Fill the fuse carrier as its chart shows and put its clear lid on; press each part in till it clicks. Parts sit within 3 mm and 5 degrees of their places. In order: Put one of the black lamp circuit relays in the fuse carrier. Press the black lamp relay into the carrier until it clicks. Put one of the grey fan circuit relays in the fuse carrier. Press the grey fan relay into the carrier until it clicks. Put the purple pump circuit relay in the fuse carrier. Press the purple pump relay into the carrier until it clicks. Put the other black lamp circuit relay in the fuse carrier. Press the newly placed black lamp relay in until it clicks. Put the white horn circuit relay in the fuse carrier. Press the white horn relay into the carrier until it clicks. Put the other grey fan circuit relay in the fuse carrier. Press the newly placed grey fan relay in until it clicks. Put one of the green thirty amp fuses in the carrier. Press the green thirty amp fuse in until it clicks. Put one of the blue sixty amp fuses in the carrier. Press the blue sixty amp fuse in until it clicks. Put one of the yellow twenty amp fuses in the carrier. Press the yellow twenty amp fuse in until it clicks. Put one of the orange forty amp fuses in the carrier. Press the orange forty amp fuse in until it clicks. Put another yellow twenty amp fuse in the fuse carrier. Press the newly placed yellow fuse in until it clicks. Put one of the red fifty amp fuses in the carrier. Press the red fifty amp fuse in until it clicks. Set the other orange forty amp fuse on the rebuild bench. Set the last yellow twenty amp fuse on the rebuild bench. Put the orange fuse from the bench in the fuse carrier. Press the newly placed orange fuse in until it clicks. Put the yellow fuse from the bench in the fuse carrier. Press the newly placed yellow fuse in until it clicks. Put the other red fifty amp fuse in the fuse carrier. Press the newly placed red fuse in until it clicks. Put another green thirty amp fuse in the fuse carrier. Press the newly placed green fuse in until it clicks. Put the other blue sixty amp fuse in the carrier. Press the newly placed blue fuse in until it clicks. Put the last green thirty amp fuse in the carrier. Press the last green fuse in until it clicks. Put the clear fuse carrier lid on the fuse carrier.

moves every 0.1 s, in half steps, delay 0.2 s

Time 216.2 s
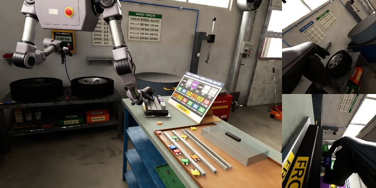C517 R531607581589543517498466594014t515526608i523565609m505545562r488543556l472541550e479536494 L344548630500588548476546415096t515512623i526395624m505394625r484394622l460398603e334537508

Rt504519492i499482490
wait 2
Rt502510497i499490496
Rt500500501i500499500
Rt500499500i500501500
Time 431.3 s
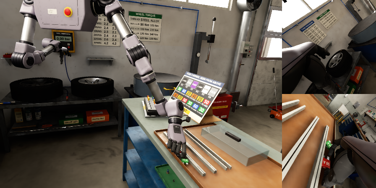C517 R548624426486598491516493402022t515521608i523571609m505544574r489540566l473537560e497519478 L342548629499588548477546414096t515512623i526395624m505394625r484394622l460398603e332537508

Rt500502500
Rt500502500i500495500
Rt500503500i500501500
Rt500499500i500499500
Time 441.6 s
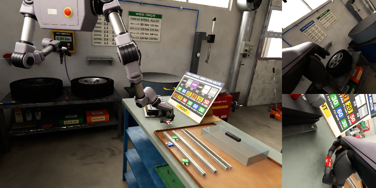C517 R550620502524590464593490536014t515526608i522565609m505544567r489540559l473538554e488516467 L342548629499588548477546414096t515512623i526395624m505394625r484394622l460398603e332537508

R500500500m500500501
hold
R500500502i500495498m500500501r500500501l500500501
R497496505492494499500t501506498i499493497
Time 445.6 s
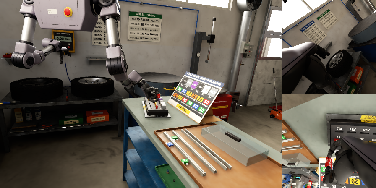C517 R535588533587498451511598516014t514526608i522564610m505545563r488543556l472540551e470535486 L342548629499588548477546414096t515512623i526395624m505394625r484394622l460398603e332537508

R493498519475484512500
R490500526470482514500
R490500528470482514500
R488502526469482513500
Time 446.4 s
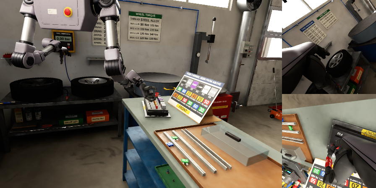C517 R532588541595498468497599487014t514526608i522564610m505545563r488543556l472540551e466538493 L341548629499588548477546414096t515512623i526395624m505394625r484394622l460398603e332537508

R490506528470482514500t501509498i499490495m500500499
R490506528470482514500t501510497i499489494
R490506528470482514500t501509498i499490495
R490508526472484514500t502510497i499489494
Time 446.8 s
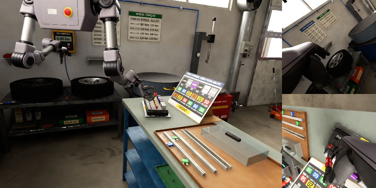C517 R530590547598503480490593465014t514526608i522564610m505545563r488543556l472540551e463540498 L341548629499588548477546414096t515512623i526395624m505394625r484394622l460398603e332537508

R490508526472484514500t503512496i499487493
R491506523474484514500t503514495i499486492
R491506523476484514500t504516494i499484491
R491508523474484514500t503515494i499485491r500500499
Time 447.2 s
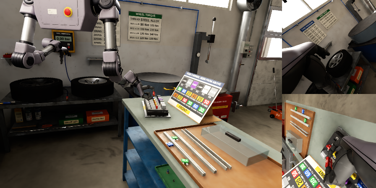C517 R528591553599510491487583445014t513526608i522564610m505545562r488543556l472540551e461541504 L342548629499588548477546414096t515512623i526395624m505394625r484394622l460398603e332537508

R490510526472484514500t502510497i499489495
R490510526470482514500t502509497i499490495
R492508525472482516500t502511497i499488494
R492510525472482516500t502510497i499489495
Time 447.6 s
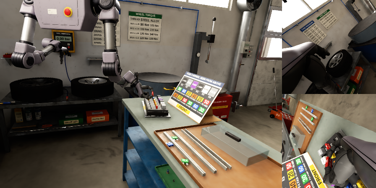C517 R526593558598519500486569429014t513526608i522564610m505545562r488543555l472540551e459542509 L342548629499588548477546414096t515512623i526395624m505394625r484394622l460398603e332537508

R492510527472482516500
R492510525470482516500t502509497i499490495
R493510523472482516500t502510497i499489494
R495510523474484514500
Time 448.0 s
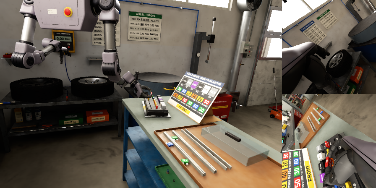C517 R524596564595531507490552415014t513526608i522564610m505545562r488543555l472540551e458543515 L342548629499588548477546415096t515512623i526395624m505394625r484394622l460398603e332537508

R495512521478486513500t502509497i499490495
R496520513487490508500t502510497
R499530504t502509497
R500530500
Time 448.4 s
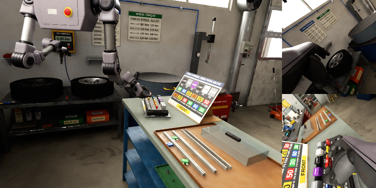C517 R523598568590542511495534406014t513526608i522564610m505545562r488543555l472540551e457543520 L342548629499588548477546414096t515512623i526395624m505394625r484394622l460398603e332537508

R500526500
R498514500
hold
R500500500
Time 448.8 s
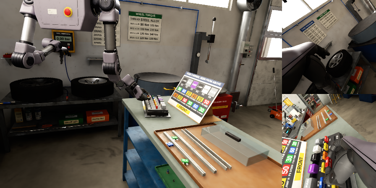C517 R523604569589543512497532405014t513526608i522564610m505545562r488543555l472540551e457543523 L342548629499588548477546414096t515512623i526395624m505394625r484394622l460398603e332537508

hold
hold
R498508500498500500500
R498516500
R498516500
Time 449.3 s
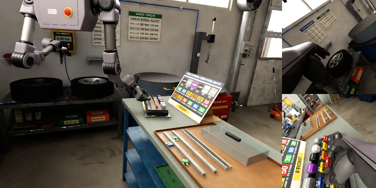C517 R522605569589544512497532405014t513526608i522564610m505545562r488543555l472540551e457543523 L342548629499588548477546414096t515512623i526395624m505394625r484394622l460398603e332537508

R500512498
R500512498
R498514500
R498516498t502510497i499489494
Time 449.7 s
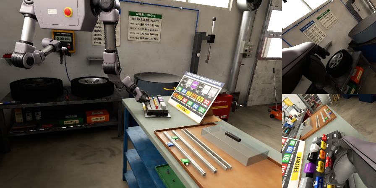C517 R522608569589544512497531405014t513526608i522564610m505545562r488543555l472540551e457543525 L342548629499588548477546414096t515512623i526395624m505394625r484394622l460398603e332537508

R496514499t502512496i499487493
R498510498t501514495i499486492
R500504500t500517494i499484491
Rt500519494i499482490
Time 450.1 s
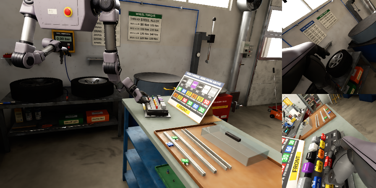C517 R522609569589543512497531405014t516526608i522564610m505545562r488543555l472540551e457542526 L342548629499588548477546414096t515512623i526395624m505394625r484394622l460398603e332537508

Rt500520492i498481488
hold
hold
Rt500510497i499490495
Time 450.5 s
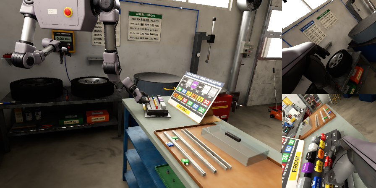C517 R522609569589544512497532405014t516526608i522564609m505545562r488543555l472540551e457543525 L342548629499588548477546414096t515512623i526395624m505394625r484394622l460398603e332537508

Rt500500501i500499500
Rt500499500i500501500
hold
Rt499499500i500501500
Rt499498500
Rt498494502i500505500m500500501r500500501
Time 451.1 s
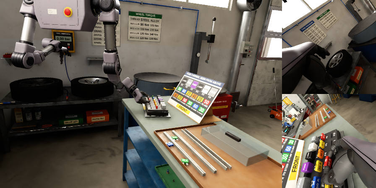C517 R522610569589544512497531405016t517525608i523566610m505545562r488543555l472540551e457543526 L342548629499588548477546414096t515512623i526395624m505394625r484394622l460398603e332537508

Rt498493500i501508499m500499505r500498505l500499504
Rt497492500i501506499m500500506r500499505
R500500502i500502500m500498508r500499505l500499504
R500492502t496496500m500500510r500499505l500499504
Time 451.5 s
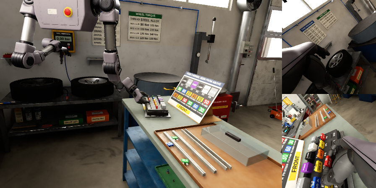C517 R522610569589544512497531405021t518521608i523570610m505544564r488543557l472540551e457543526 L342548629499588548477546414096t515512623i526395624m505394625r484394622l460398603e332537508

R500476500t496497501m500501509r500499505l500499504
R502464500t497498501m500502506r500499504l500499504
R502464500t501503500m500501500l500499502
R501474510t502505500m500500498
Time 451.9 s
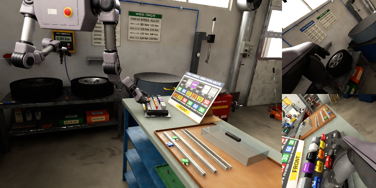C517 R522608569589544512497531405027t514516608i523572610m505543575r489541564l473539557e457543525 L341548629499588548477546414096t515512623i526395624m505394625r484394622l460398603e332537508

R503486532
R502498540
R503502534
R501508520
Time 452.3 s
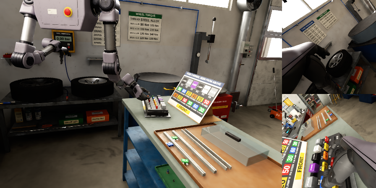C517 R522602571589544512497531405024t515519609i523572610m505544575r489540566l473538559e457543524 L341548629499588548477546414096t515512623i526395624m505394625r484394622l460398603e332537508

R499510508
R498514502
R498516498
R498516498
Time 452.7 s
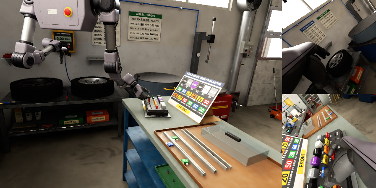C517 R523603576589544512497531405024t515520609i523572610m505544575r489540566l473538559e457542530 L342548629499588548477546415096t515512623i526395624m505394625r484394622l460398603e332537508

R496518499
R494520499i500503501
R492520501i500504502
R492518499i500505503
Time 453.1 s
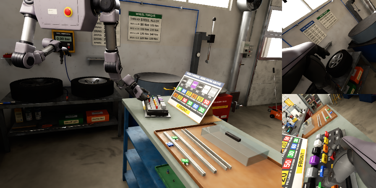C517 R523605576589543511497531405022t515520609i523569608m505544575r489540566l473538559e457542532 L342548629499588548477546415096t515512623i526395624m505394625r484394622l460398603e332537508

R493516491i500507503
hold
Ri501509503
R495514495
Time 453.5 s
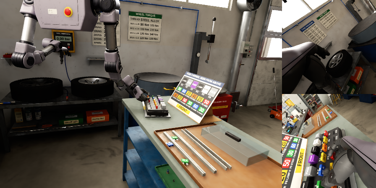C517 R522606577589543511497530405021t515520609i523568608m505544575r489540566l473538559e457542533 L342548629499588548477546415096t515512623i526395624m505394625r484394622l460398603e332537508

Ri501511504
hold
Ri501511504
Ri501512504
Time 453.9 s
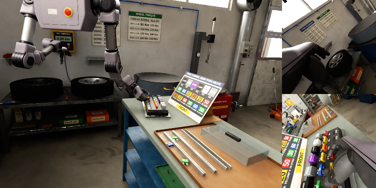C517 R522606577589544511497529404022t515520609i523569609m505544575r489540566l473538559e457542533 L342548629499588548477546415096t515512623i526395624m505394625r484394622l460398603e332537508

R497504490t500498500i501515503
R501482490i501516503
R504462489t500498500i501513501
R504446497i500502499
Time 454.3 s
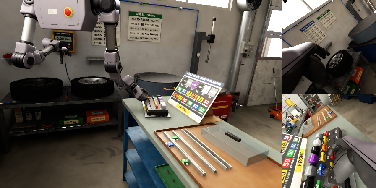C517 R522606577589544511497530405026t515519609i524576611m505544575r489540566l473538559e457542533 L342548630499588548477546415096t515512623i526395624m505394625r484394622l460398603e332537508

R503450495507506495500i499493498
R503470477516518488500i499491498
R504484459525530480500i499493499
R505486449533538475500
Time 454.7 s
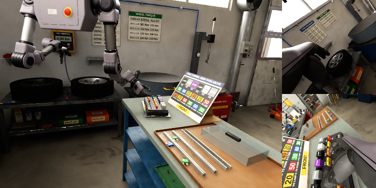C517 R523596575590543510495534406030t515518609i524580610m505544575r489540566l473538559e457543527 L342548629499588548477546415096t515512623i526395624m505394625r484394622l460398603e332537508

R506486445538542470500
R507488440542546468500
R509490440542546468500
R512490442542548468500
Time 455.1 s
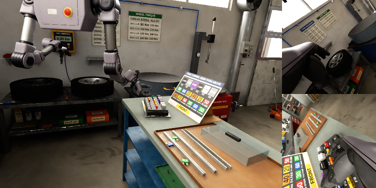C517 R524593564597525493480557421027t515518609i523575610m505544575r489540566l473538559e458543521 L341548629499588548477546414096t515512623i526395624m505394625r484394622l460398603e332537508

R512492442541548466500
R514494441541548464500
R514496441539546464500
R516498441541548464500
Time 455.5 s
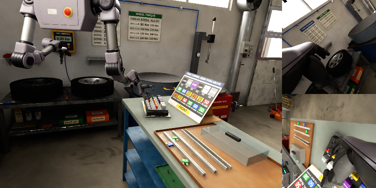C517 R526590551594508466475583450027t515518609i523575610m505544575r489540566l473538559e463542515 L342548629499588548477546414096t515512623i526395624m505394625r484394622l460398603e332537508

R518498443541548462500
R518500443539548462500
R520502443537548460500
R520502443537548460500
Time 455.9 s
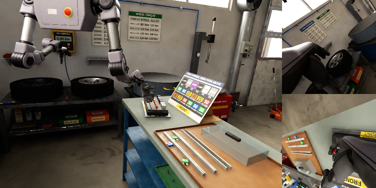C517 R529589538578499437488598483027t515518609i523575610m505544575r489540566l473538559e469541507 L342548629499588548477546414096t515512623i526395624m505394625r484394622l460398603e332537508

R522504444535548461500
R522506446535546461500
R522508446532546459500
R522510446530548459500
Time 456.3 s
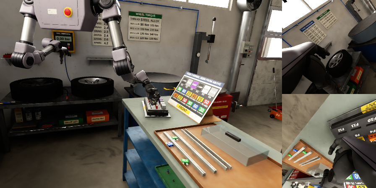C517 R532590525552499415514599508027t515518609i523575610m505544575r489540566l473538559e478537499 L341548629499588548477546414096t515512623i526395624m505394625r484394622l460398603e332537508

R518508459524538468500
R509504478514520482500
hold
hold
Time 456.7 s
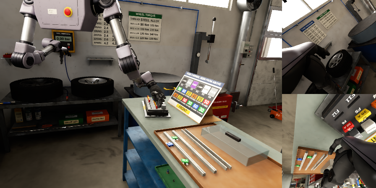C517 R535592515526507404542589517027t515518609i523575610m505544575r489540566l473538559e486532493 L342548629499588548477546414096t515512623i526395624m505394625r484394622l460398603e332537508

hold
R511506478512520484500
R518512457521538467500
R524514442524548458500
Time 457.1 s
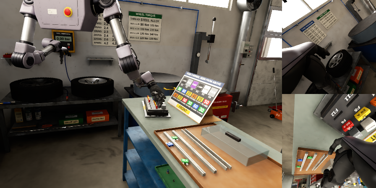C517 R535592515525508403544588518027t515518609i523575610m505544575r489540566l473538559e486532492 L342548629499588548477546414096t515512623i526395624m505394625r484394622l460398603e332537508

R522518442524550458500
R522520442524550456500
R522518442524550456500
R520520443524550456500
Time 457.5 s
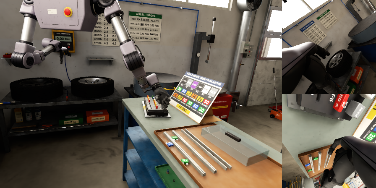C517 R539596504495521402572568512027t515518609i523575610m505544575r489540566l473538559e493527487 L341548629499588548477546414096t515512623i526395624m505394625r484394622l460398603e332537508

R522520440522552454500
R522520440520552455500
R520520441522552454500
R518520441522552454500
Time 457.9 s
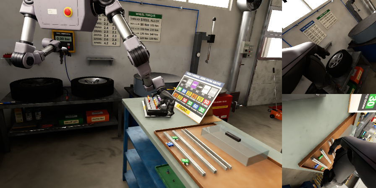C517 R542601492472541413590542490027t515518609i523575610m505544575r489540566l473538559e499520482 L342548629499588548477546414096t515512623i526395624m505394625r484394622l460398603e332537508

R516520441520554455500
R516518443520554455500
R514518445520552455500
R512518444520554455500
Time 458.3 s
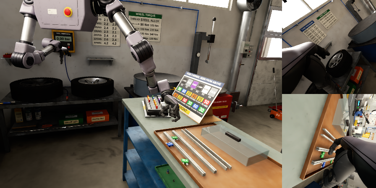C517 R545606481459563434590516460027t515518609i523575610m505544575r489540566l473538559e503514477 L342548629499588548477546414096t515512623i526395624m505394625r484394622l460398603e332537508

R510520444520554455500
R510520446520556457500
R509518448518554457500
R509518450518554459500
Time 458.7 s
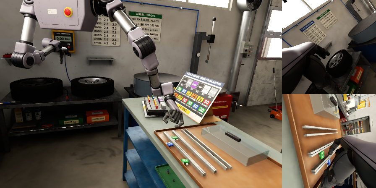C517 R547611470463583459571498430027t515518609i523575610m505544575r489540566l473538559e505508473 L342548629499588548477546414096t515512623i526395624m505394625r484394622l460398603e332537508

R505518453519550461500
R504516459517544467500
R501512467514536474500
R502506484508520485500
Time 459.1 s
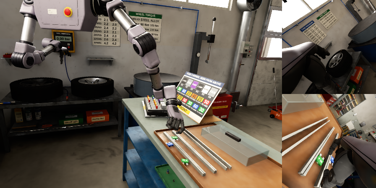C517 R550615461478596483539493408027t515518609i523575610m505544575r489540566l473538559e506505470 L342548629499588548477546414096t515512623i526395624m505394625r484394622l460398603e332537508

R501502494
hold
R500500500500500500500
hold
hold
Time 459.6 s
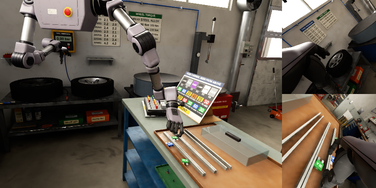C517 R550616458485598490526494404027t515518609i523575610m505544575r489540566l473538559e505504468 L342548629499588548477546414096t515512623i526395624m505394625r484394622l460398603e332537508

R500514500500496500500
R500526500500494500500
R500532500
R502528500
R502522500
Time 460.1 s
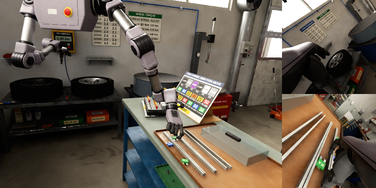C517 R550620458485598490529495404027t515518609i523575610m505544575r489540566l473538559e503507469 L341548629499588548477546414096t515512623i526395624m505394625r484394622l460398603e332537508

R498518498
R500514498
R500510500
hold
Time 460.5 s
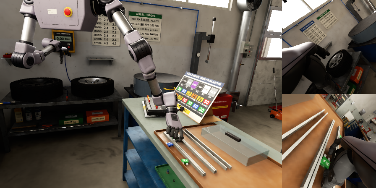C517 R550624458485598490529494404027t515518608i523575610m505544575r489540566l473538559e500513473 L342548629499588548477546414096t515512623i526395624m505394625r484394622l460398603e332537508

R498506500
Rt502500501
hold
Rt502502501i500498500
Rt501506501i499495500
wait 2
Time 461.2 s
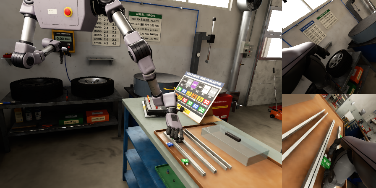C517 R551624458485598490529494404027t514517607i523575609m505544575r489540566l473538559e500514474 L342548629499588548477546414096t515512623i526395624m505394625r484394622l460398603e332537508

Ri500495500
hold
Ri500495501
Rt502504501i500496501
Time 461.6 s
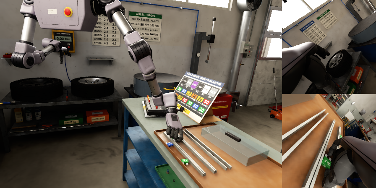C517 R551625458485598490529495405022t514520608i523569609m505544575r489540566l473538559e500514474 L342548629499588548477546414096t515512623i526395624m505394625r484394622l460398603e332537508

Rt502505501i500495500
R496506499500500500500i500495500
Rt502500500i500499499
Rt502503500i500497499m500500499r500500499
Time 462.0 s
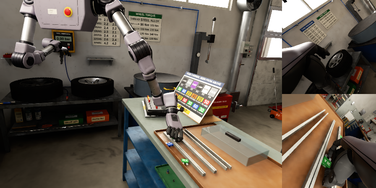C517 R551624458485598490529494405018t514522608i523565610m505544575r489540566l473538559e500514474 L342548629499588548477546414096t515512623i526395624m505394625r484394622l460398603e332537508

Rt502505499i500495498m500500497r500500497l500500497
Rt501506499i499494497
Rm500500497r500500497
Rt502505499m500500497r500500497l500500498
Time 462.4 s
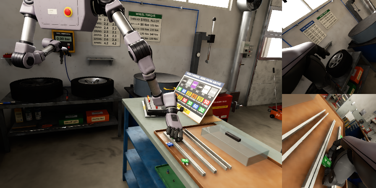C517 R551624458486598490530495405017t514523608i523565609m505544573r489540564l473538558e500514474 L342548629499588548477546414096t515512623i526395624m505394625r484394622l460398603e332537508

Ri500495499m500500497l500500498
R497500496m500500497r500500497l500500498
R497494496
R497484496m500500497r500501497l500501498
